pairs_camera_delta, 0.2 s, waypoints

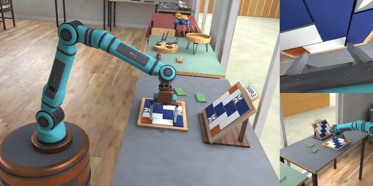R 111 125 1305, -11 97 -22, 99 10 -6, 105. Camera 710, 6 -90 -44

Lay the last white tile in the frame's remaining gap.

position x=+2 y=-24 z=-11 rotation rx=-0.5 ry=-0.5 rz=-0.1
